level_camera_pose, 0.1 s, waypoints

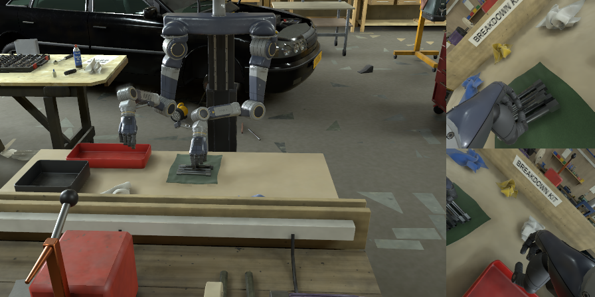R -401 812 1745, 0 100 0, 12 0 -99, 9, tips 18 30 106, 18 64 107, 6 43 74, -10 41 65, -22 39 59. L -132 907 1731, 0 100 0, 7 0 100, 1, tips 18 -35 106, 19 -57 108, 7 -45 62, -10 -43 56, -22 -41 51. Base. Camera 1744, 0 43 90, 100 1 0
R400703686500600500512500401009t500500500i500500500m500500500r500500500l500500500 L467727683500600500507500600001t500500500i500500500m500500500r500500500l500500500 B500500500

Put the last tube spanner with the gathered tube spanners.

R400703686500600500511500401009t500501500i500499500l501500498 L467726683500600500508500600000t500501500i500501500l501501501 B500499500
